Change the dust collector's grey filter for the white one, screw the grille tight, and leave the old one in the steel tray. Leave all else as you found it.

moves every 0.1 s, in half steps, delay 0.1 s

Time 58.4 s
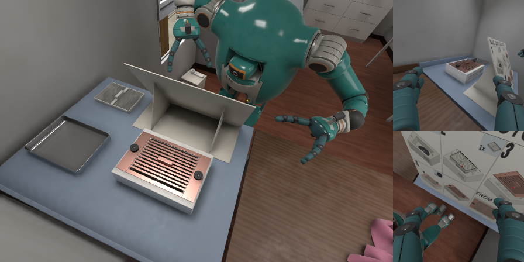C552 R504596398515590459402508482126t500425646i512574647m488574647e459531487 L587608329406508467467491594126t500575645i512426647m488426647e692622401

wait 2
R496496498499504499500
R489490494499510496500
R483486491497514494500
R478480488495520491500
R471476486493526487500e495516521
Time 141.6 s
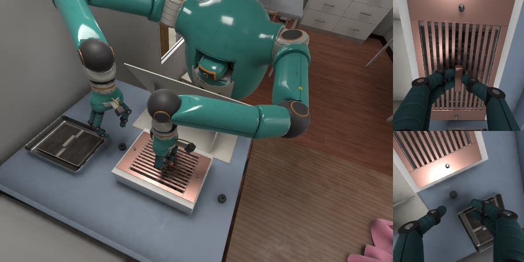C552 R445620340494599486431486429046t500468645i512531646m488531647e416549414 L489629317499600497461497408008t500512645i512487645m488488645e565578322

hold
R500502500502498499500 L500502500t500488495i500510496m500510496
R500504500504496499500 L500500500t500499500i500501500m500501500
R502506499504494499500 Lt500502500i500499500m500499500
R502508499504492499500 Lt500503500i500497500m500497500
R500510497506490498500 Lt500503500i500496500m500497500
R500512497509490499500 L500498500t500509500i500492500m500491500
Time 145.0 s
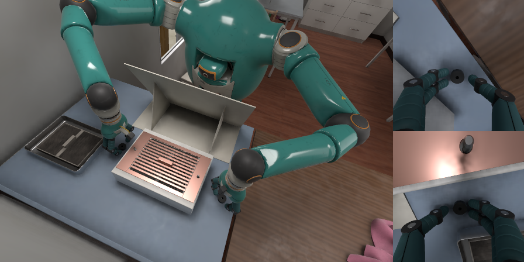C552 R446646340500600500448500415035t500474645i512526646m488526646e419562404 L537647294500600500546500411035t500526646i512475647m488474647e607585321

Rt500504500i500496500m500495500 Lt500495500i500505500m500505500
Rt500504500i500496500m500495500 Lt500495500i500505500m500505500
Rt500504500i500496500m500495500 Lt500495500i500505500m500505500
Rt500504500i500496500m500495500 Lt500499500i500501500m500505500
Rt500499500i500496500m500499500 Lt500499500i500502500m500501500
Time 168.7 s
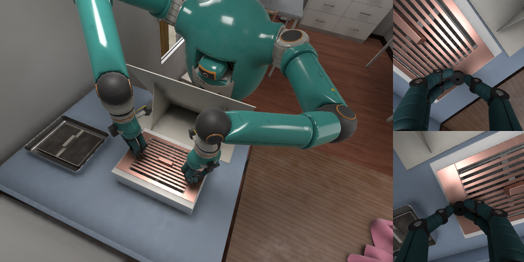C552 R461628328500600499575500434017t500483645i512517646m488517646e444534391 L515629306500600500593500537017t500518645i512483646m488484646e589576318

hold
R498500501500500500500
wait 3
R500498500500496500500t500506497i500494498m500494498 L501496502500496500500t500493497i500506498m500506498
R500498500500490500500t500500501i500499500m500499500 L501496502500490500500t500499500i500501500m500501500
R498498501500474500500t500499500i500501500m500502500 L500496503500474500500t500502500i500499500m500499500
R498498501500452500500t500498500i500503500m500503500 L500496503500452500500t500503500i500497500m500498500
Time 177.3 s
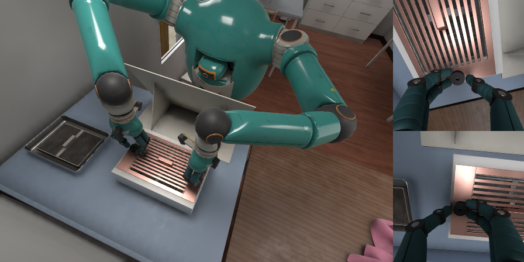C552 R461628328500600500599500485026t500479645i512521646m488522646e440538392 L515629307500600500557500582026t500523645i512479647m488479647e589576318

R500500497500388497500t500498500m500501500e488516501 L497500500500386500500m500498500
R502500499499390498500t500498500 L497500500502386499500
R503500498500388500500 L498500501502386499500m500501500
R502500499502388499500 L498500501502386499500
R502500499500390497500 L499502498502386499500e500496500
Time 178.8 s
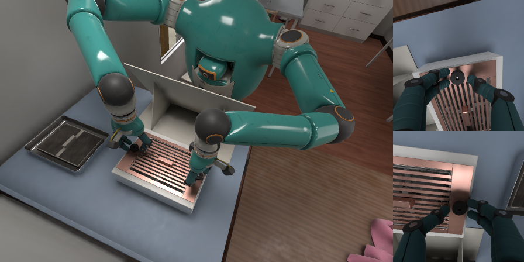C552 R462627328500600500401500514032t500475645i512524646m488524646e431552393 L515628306499600500449499414032t500525645i512476647m488476647e589577318

R498500501502390499500e497508500 L500500500502386499500
R498500501502390499500 L503500500502388499500
R498498501499388498500 L503500500502386499500
R498500501499388498500 L501500502502386499500
R498502501502392499500e498506501 L501500502502390499500
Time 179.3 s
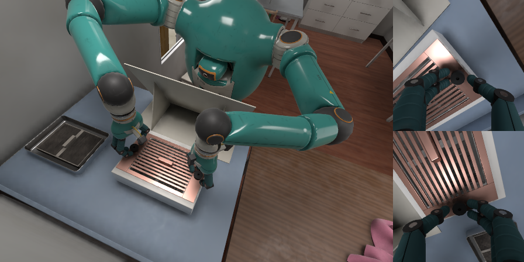C552 R462627328500600500439500421032t500475645i512524646m488524646e429556394 L515628306500600500552500414032t500525645i512476647m488476647e589578318

R500502500502406499500 L501500502500404500500
R500500500500426500500 L500502500500426500500
R500504500500458500500 L500504500502458499500
hold
R500500500
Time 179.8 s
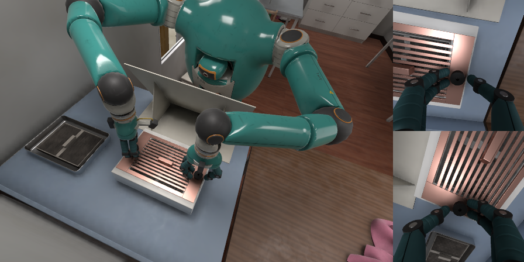C552 R461628328500600500510500401032t500475645i512524646m488524646e429558394 L515629306500600500597500475032t500525645i512476647m488476647e589578318

L501500502
hold
Rt500504500i500496500m500497500 Lt500496500i500505500m500504500
R500500500500502500500t500505500i500495500m500496500 L500500500500502500500i500506500m500505500
R500500500500504500500 L500500500500504500500t500496500m500505500
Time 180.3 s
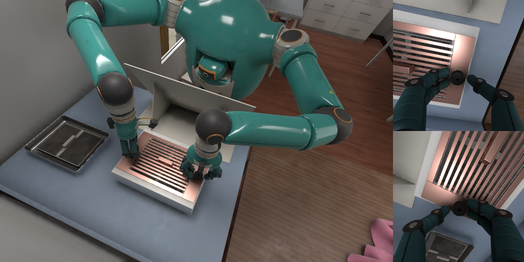C552 R461628328500600500510500401031t500475645i512523646m488524646e429558394 L515629306500600500597500475031t500524645i512476647m488477647e589578318

R500500500500506500500t500505500i500495500m500496500 L500500500500506500500t500496500i500506500m500505500
R500500500500508500500t500505500i500498500m500496500 L500500500500510500500t500496500i500506500m500505500
R500500500500514500500t500505500i500501500m500496500 L500500500500514500500t500496500i500501499m500505500
R500500500500522500500t500499500i500501500m500496501 L499500498500522500500t500495498i500505498m500504498
R500500500500540500500t500506498i500494498m500496499 L499502498498540501500t500484493i500513494m500512495
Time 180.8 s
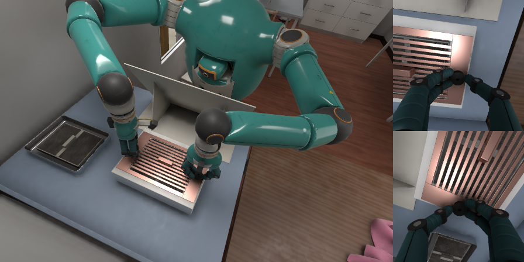C552 R461628328500600500500500400021t500481646i512520647m488519647e429558394 L515628306500600501594500465020t500519646i512482647m488483647e589578318

R502500499500560500500t500517492i500484494m500488495 L500500500498560501500t500480490i500517493m500515493
R502500499501582502500t500522490i500482494m500485493e506488498 L499500498500582500500
R502500499500598503500i500484494 L499500498500600500500t500480491i500516494m500515494
R502498499498606501500t500522490i500484494m500486494 L499498498498608501500i500517494
R502498499498608501500t500523489i500483494m500485494 L497498500498610501500t500477489i500519493m500517493
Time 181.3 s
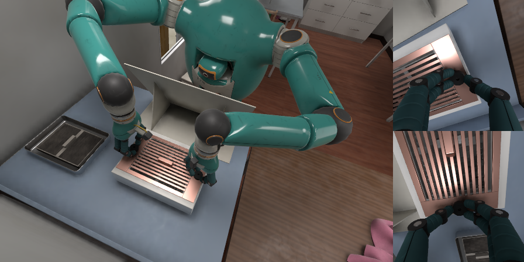C552 R461628328500600500443500418018t500483645i512518646m488516646e430556393 L515629306500600501556501417016t500517644i512484646m488484646e589578318

R500500497498608501500t500525488i500480493m500483493e508484497 L497498500498610501500t500475487i500521491m500519492
R500498497500608503500t500528486i500478492m500481492 L497498500498610501500t500473486i500522490m500521491
R500498497501608502500t500528485i500478491m500480491 L498498501498610501500
R498500497500610500500i500477490 L498498501498610501500
R498498497498610501500 L498498501498610501500e500490500
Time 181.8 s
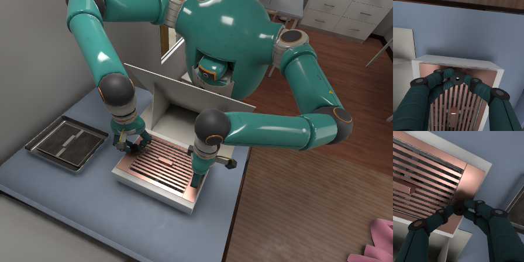C552 R462628328500600500400500505017t500483645i512518646m488517646e431553393 L515629306500600500458500409016t500517644i512485646m488484646e589578318

R496498498500608503500 L498498501498610501500
R496500498500608503500 L498498501498610501500
R496500501500608503500e510482497 L500500503498610501500
R496498501498608501500 L500498503498610501500
R496500501500608500500 L500498503500610500500
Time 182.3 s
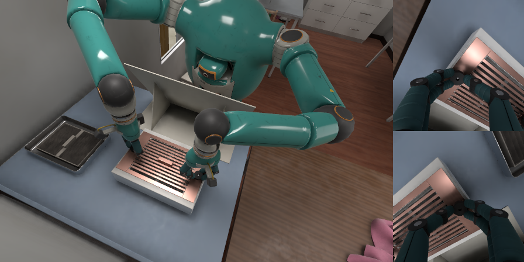C552 R462628327500600500462500592017t500483645i512518646m488516646e434548393 L515629306500600500400500501016t500517644i512485646m488484646e589577318

R494500502501608502500 L500498503500608500500
R495498504501608502500e513478498 L501498502498608501500
R495498504500608503500 L501498502498610501500
R496500505500608503500 L501498502498610501500
R496500505501608502500 L501498502500610500500
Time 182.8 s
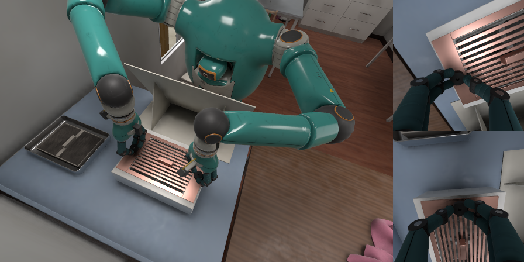C552 R461628327500600499559501581017t500483645i512518646m488516646e436544392 L515629307500600500449500586016t500517644i512485646m488484646e589576318

R496498505501606502500 L501498502501608502500
R499498506501596502500 L501498502501596502500
R499500506500584500500 L501498502498586501500
R499498506498580501500 L501498502498582501500e500492500
R499498506500580503500 L500498500500578500500
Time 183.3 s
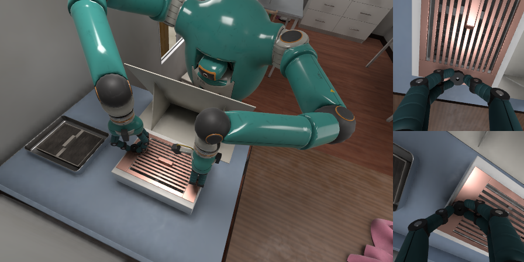C552 R461628327500600500599500511017t500484645i512518646m488517646e438541392 L515629307500600500531500595016t500517644i512485646m488485646e589576318

R501500504501578502500 L500498500500578500500
R501498504500570500500e516482498 L500498500500572500500
R501498504500550500500 L500498500500552500500
R500500500500494500500 L500500500500494500500
hold
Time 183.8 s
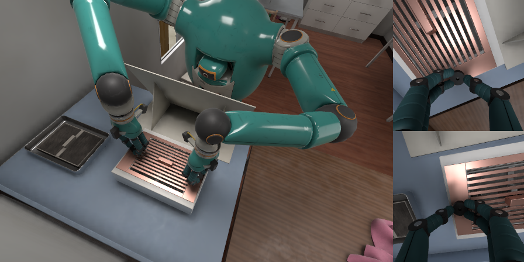C552 R461628328500600499586500450017t500483645i512518646m488517646e441537392 L515629306500600500581500559016t500517644i512484646m488485646e590576318

hold
hold
hold
R500498503501528502500
R501498504501556502500
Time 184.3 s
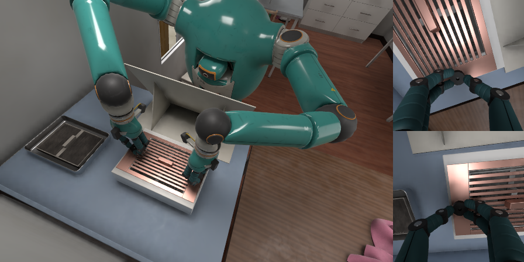C552 R461628328500600499589499455017t500484645i512518646m488516646e441537392 L515629306500600500575500566016t500517644i512484646m488485646e590576318

R502498503501566502500
R502498503500562503500
R502498503498540501500
hold
Rt500527486m500477490
